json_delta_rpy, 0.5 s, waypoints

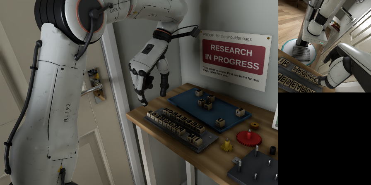R 521 -63 138, 1 0 -100, -83 55 -1, 38, tips 21 25 177, 22 107 178, 9 62 105, -14 57 94, -30 55 84. Camera -93 -308 494, 80 39 -45, 36 -92 -15

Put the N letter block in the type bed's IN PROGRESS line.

{"done": true}
